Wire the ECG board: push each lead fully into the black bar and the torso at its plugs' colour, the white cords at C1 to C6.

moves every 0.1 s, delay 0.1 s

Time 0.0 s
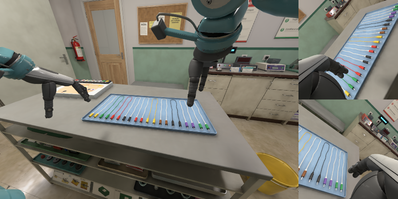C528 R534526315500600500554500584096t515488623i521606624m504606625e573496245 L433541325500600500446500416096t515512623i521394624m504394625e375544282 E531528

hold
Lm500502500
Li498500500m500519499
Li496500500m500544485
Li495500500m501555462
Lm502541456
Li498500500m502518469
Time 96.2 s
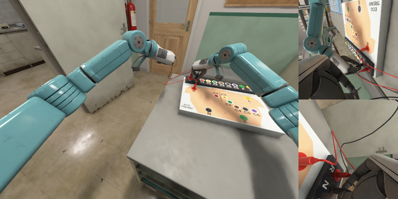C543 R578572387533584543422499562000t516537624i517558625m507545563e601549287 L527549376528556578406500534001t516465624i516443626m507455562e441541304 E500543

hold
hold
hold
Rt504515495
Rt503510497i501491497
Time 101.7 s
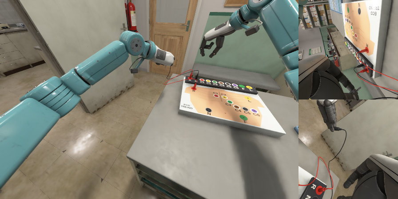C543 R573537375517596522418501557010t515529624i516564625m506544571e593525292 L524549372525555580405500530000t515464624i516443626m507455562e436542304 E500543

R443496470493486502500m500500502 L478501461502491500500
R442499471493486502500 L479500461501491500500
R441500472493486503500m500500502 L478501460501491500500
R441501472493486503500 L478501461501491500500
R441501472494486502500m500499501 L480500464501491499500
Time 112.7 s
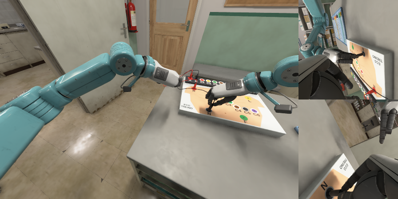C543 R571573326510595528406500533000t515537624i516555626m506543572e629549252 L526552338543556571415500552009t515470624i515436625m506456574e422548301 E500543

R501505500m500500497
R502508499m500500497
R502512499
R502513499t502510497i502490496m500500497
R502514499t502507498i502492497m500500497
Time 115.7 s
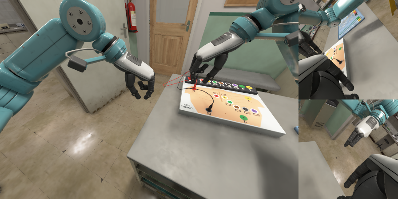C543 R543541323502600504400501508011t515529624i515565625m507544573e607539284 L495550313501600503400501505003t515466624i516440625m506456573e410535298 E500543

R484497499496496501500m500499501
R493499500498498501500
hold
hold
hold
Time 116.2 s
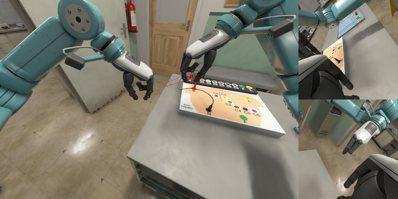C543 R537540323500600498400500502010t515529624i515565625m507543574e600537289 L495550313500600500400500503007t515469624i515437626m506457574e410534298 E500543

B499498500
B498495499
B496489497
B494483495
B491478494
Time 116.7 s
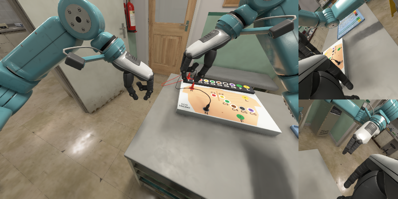C543 R537540323500600498400501503010t515529624i515565625m507543574e599537290 L495550313500600500400500503007t515469624i515437626m506457574e409534298 E500543

B489473493
B487467492
B486462491
B484458489
B482455488
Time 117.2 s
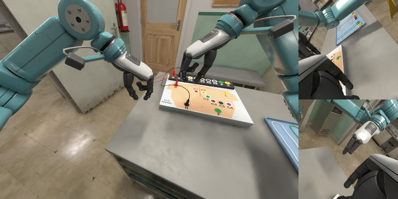C543 R537540323500600498400500503010t515529624i515565625m507543574e597537290 L495550313500600500400500503007t515469624i515437626m506457574e407534299 E500543

B480451487
B479447486
B477443485
B476440485
B475438484
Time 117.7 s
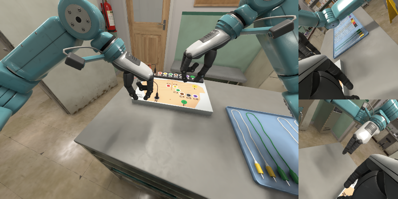C543 R537540323500600498400500503010t515529624i515565625m507543574e600537289 L495550313500600500400500503007t515469624i515437626m506457574e410534298 E500543

B475437484
B474436483
B474435483
B474434483
B474434483
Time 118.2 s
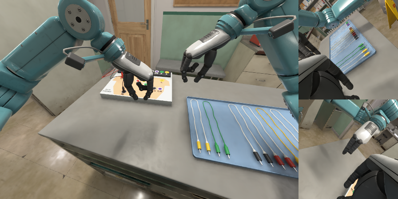C543 R537540323500600498400500503010t515529624i515565625m507543574e596537291 L495550313500600500400500503007t515469624i515437626m506457574e406534299 E500543

B473434483
B474435483
B475437484
B476439484
B476441485
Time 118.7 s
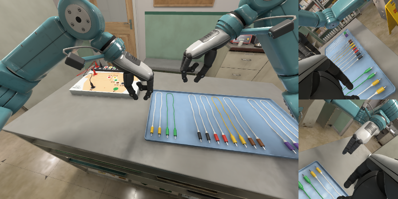C543 R537540323500600498400500503010t515529624i515565625m507543574e596537291 L495550313499600500400499503007t515469624i515437626m506457574e406534299 E500543

B477444486
B479448486
B481451487
B483455488
B484459490
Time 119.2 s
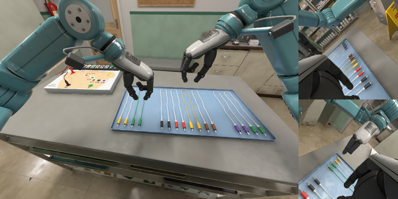C543 R537540323500600498400500503010t515529624i515565625m507543574e600537289 L495550313499600500400499503007t515469624i515437626m506457574e410534298 E500543

B486464491
B488469492
B489474493
B491479494
B494484496
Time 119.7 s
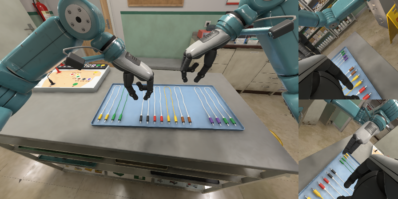C543 R537540323500600498400500503010t515529624i515565625m507543574e600537289 L495550313499600500400499503007t515469624i515437626m506457574e410534298 E500543

B497490498
B499495499
hold
hold
L503506502
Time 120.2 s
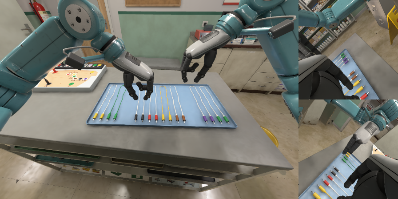C543 R537540323500600498400500503010t515529624i515565625m507543574e600537289 L495550313500600500400499503007t515469624i515437626m506457574e410534298 E500543

L508513505
L513520508500501500500
L516526511
L520532513
L522536514500501500500
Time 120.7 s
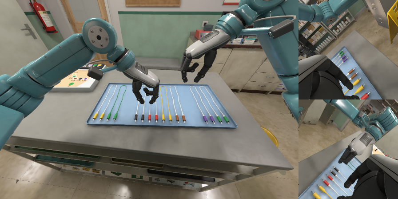C543 R537540323500600498400500503010t515529624i515565625m507543574e600537289 L501560316499600500400499504007t515469624i515437626m506457574e414538300 E500543

L520533513
L516527510500501499500
L512519507
L508512505
L504506503
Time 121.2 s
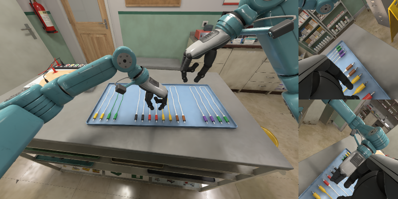C543 R537540323500600498400500503010t515529624i515565625m507543574e600537289 L510574322500600500400500506007t515469624i515437626m506457574e422546301 E500543

L501502501
hold
hold
L500508497
L500516495
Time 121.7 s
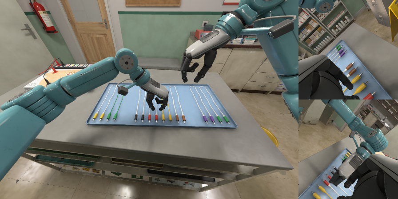C543 R537540323500600498400500503010t515529624i515565625m507543574e600537289 L510575322500600500400500506007t515469624i515437626m506457574e423547302 E500543

L499522493e494509497
L500523493
L500521495
L500516498
L500511500
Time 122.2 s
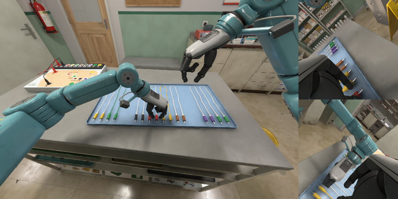C543 R537540323500600498400500503010t515529624i515565625m507543574e600537289 L510585319500600500400500506007t515469624i515437626m506457574e421552300 E500543

L500507500
L500503500
hold
Lt500498500i501504500
Lt500496500i501506500
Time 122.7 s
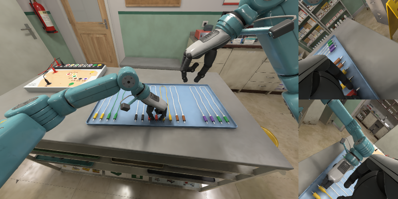C543 R537540323500600498400500503010t515529624i515565625m507543574e600537289 L510588319500600500400500506007t515469624i515438626m506457574e420554300 E500543

Lt500496500i501506500
Lt500496500i501507499
Lt500501500i500503499
Lt501496499i501506498m500500499
Lt501491497i501509497m500500497
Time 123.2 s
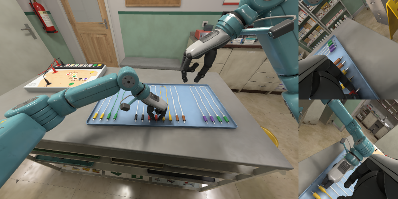C543 R537540323500600498400500503010t515529624i515565625m507543574e600537289 L510588319500600500400500506002t515467625i516443626m506457574e420554300 E500543

Lt501489497i502510497
Lm500500497
Lt501489497m500500497
Lm500500497
Lt501490497i501510496m500500497
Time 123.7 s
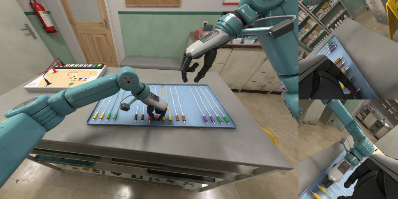C543 R537540323500600498400500503010t515529624i515565625m507543574e600537289 L510588319500600500400500506000t515465624i517444626m506456569e420554300 E500543

hold
Lm500500497
L500498500
L500495500
L500487500m500500497
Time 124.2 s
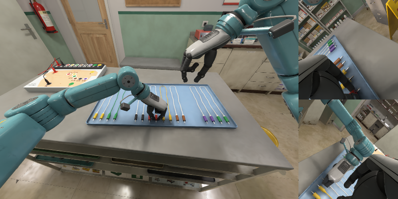C543 R537540323500600498400500503010t515529624i515565625m507543574e600537289 L510588319500600500400500506000t515465624i516444625m506456566e420554300 E500543

L500480500
L500473502504500500500
L498468505510500500500m500499499
R496500502 L495467508517500500500
R488499505 L493470510523499500500
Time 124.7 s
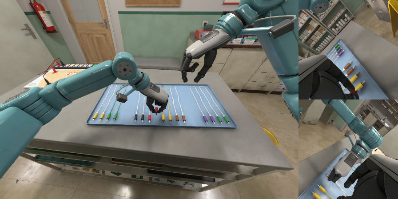C543 R537540323500600498400500503010t515529624i515565625m507543574e600537289 L509575321500600510400500506000t515465624i516444625m506456563e420548301 E500543

R479497510501500500500 L492474512526499500500
R470496514502500500500 L491476514528499499500e483484495
R465495517 L491477514528499499500
R463495518502500500500 L491477514528500500500
R463495518 L492478513527500500500
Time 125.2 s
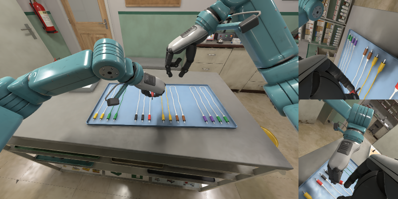C543 R525539329500600499400500502010t515529624i515565625m507543574e590534295 L506562329502586551400500504001t515465624i516444625m507455563e413539299 E500543

R463495517502500500500 L493480512525499500500
R465495516503500501500 L494484510521499499500
R468496515 L495487509517500500500
R474497513 L496491507513500500500
R482498509501500500500 L497493505509500500500
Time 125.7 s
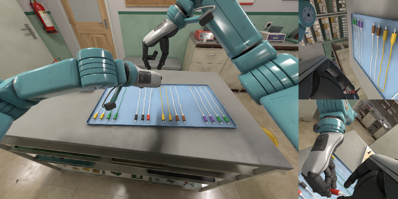C543 R505536340500600502400500502010t515529624i515565625m507543574e572528299 L502551337502555583400499503001t515465624i516444625m507455563e408539297 E500543

R490498505 L498496503505500500500
hold
R499500500
hold
hold
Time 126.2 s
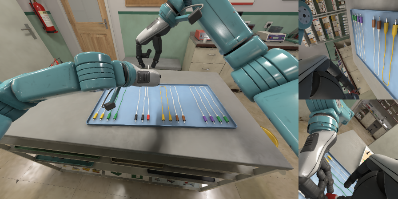C543 R501535341500600503400500502010t515529624i515565625m507543574e566526300 L501549338502550587400500503001t515465624i516444625m507455563e407539297 E500543

hold
hold
hold
R501506501500501501500
R501511502499501502500
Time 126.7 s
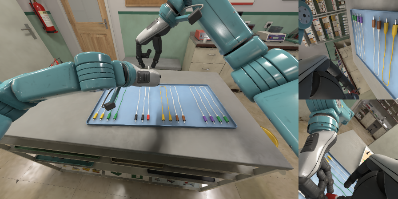C543 R501536341500600503400500502010t515529624i515565625m507543574e566526300 L501549338502550587400500503001t515465624i516444625m507455563e407539297 E500543

R501515502498501502500
R500516501497501502500
R500515501
R500512501
R499508500
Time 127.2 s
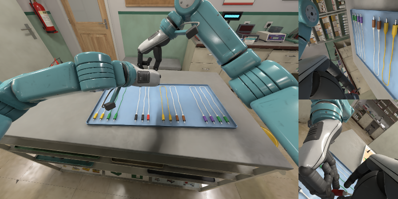C543 R502543342497600500400497504010t515529624i515565625m507543574e569532300 L502549338502550587400500503001t515465624i516444625m507455563e407539297 E500543

R500505500
hold
R500501500
Rt500503500i500498500
Rt500505500i500496500
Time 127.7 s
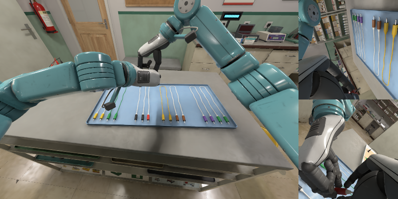C543 R502545342497600500400497504010t515529624i515565625m507543574e569534300 L502549338502550587400500503001t515465624i516444625m507455563e407539297 E500543

Rt500505500
Rt500505500i500496500
Rt500505500i500496500
Rt500505500i500496500 Lt501489496i501509497
Rt500501500i500499500
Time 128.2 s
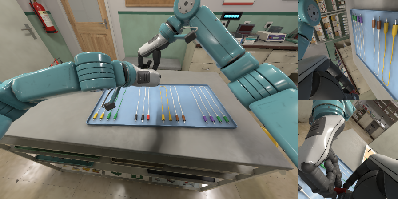C543 R502545342497600500400497504001t515535625i515560626m507543574e569534300 L501549338502550587400500503001t515465624i516444625m507455563e407539297 E500543

Rt501506498i501494498m499500499
Rt502512495i502489496m500500497
Rt502517494i503485495
Rt502516494m500500497
Ri502486495m500500497
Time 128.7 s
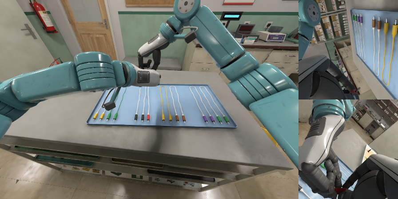C543 R502545342497600500400497504000t515537624i516559625m507543572e569534300 L501549338502550587400500503001t516465624i516443626m507455563e407539297 E500543

Rm500500497
Rm500500497
hold
Rm500500497
Lt501495499i501505499
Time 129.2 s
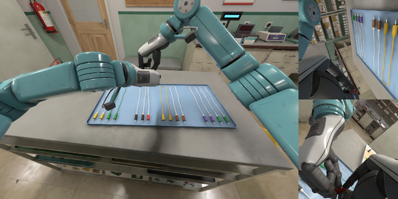C543 R502545342497600500400497504000t515537624i516559625m507544568e569534300 L501549338502550587400500503000t516465624i516443626m507455563e407539297 E500543

Rm500500497 Lt501500500i500501500
Lt500501500i500499500
Lt500501500i500498500
Rm500501498 Lt500502500
Lt500503500i500497500
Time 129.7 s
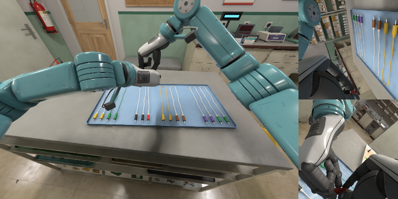C543 R502545342497600500400497504000t515537624i516559625m507544564e569534300 L502549338502550587400500503003t516467624i516442626m507455563e407539297 E500543

Lt500504500i499497500
Lt500502500i499495500m500500502
Lm500503504
Li500498499m500500505
L500498497m500500504
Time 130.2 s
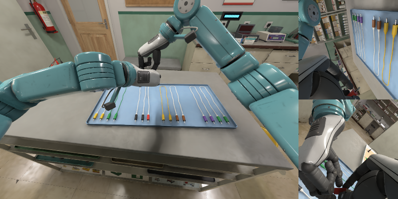C543 R502545342497600500400497504000t515537624i516559625m507545563e569534300 L502549338502550587400500503008t516470624i515436626m507457566e407539297 E500543

L500495491m500498505
L501494483m500500506
L501495474
R503500500 L502508471m500501503
R507500500e508498499 L503531475497500500500
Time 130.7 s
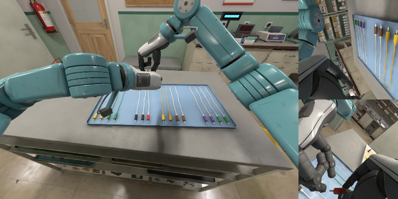C543 R502545342497600500400497504000t515537624i516559625m507545563e569534300 L502547329502550587400500503009t516470624i515436625m507456573e407538297 E500543

R515500500 L504542483490500500500t500499500
R523500499 L503536492480500500500t500495499i501504499m500500499
R531500499 L501524498474500500500t500499500i499500500m499500500e500498500
R535499499 L500516502472501501500t500496499i500503499m500500499
R537499499 L500512503471501500500t499502501i499498501m500500501
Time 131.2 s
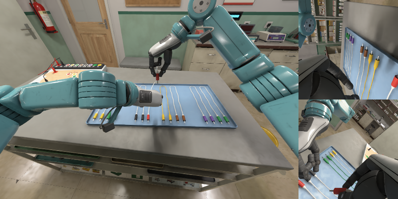C543 R513545341497600500400497504000t515537624i516559625m507545563e577534299 L503565323502573568400499503005t516468624i515438625m506457573e408544297 E500543

R537500499 L501511504471501500500t500498500i501502500m500499500
R536500499 L500511504472500500500t500494499i501506499m500500497
R533500499 L500512504473500500500t500502500i500500501m500500501
R527500499 L500511503475501500500i499498501
R518500499 L500510503479501500500
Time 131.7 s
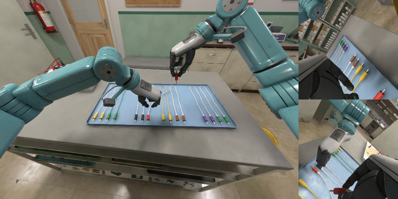C543 R532545340497600500400497504000t515537624i516559625m507545563e589537295 L503572323501597523400500504003t515466624i516439625m507457573e411544298 E500543

R510500500 L500507503484500500500
R504500500 L500505502489500500500
L500503500493500500500
hold
R500500500
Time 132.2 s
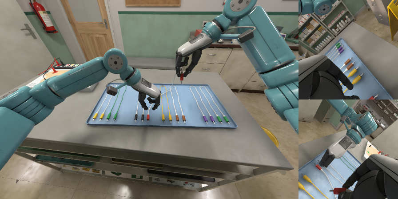C543 R535545340497600500400497504000t515537624i516559625m507545563e592537293 L503575323501600500400501505007t515469624i515438626m507457574e416547300 E500543

hold
hold
L499507500
L497515499
L497520498
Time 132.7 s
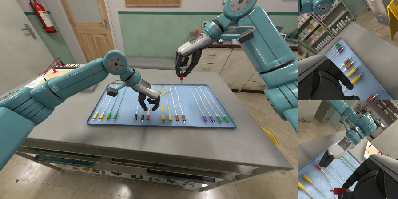C543 R535545340497600500400497504000t515537624i516559625m507545563e592537294 L502577323500600500400500505007t515469624i515438626m507457574e416547300 E500543

L497520497500500501500
Rt503514495i503485494 L498519496
L498517496
L499513496
L500509497
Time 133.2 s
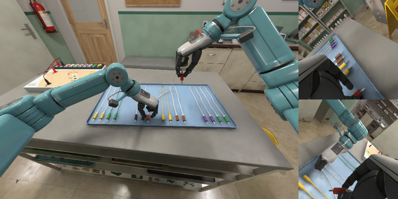C543 R535545340497600500400497504000t516537624i517558625m507545563e592537294 L501586321499600500400499505007t515469624i515438626m507457574e413553298 E500543

L500506498
L500503498
hold
hold
Lt500498500i501503500
